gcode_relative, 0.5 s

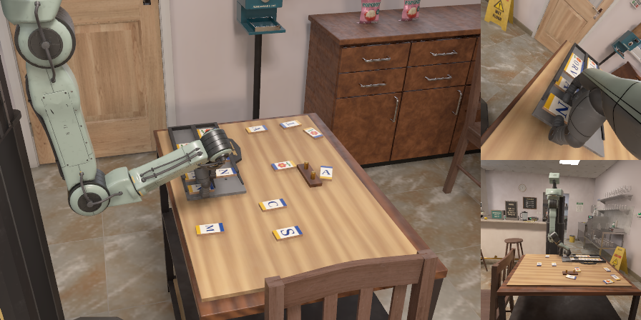R 384 221 24, 0 3 -100, -23 97 3, 19, tips 22 30 129, 23 81 130, 8 54 76, -14 51 67. Base. Camera 470 -1107 944, 2 85 -52, 100 -1 1

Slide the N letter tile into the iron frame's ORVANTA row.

G91 G1 X-13.2 Y56.7 Z-2.1 A-0.2 B0.0 C0.0 S3.2
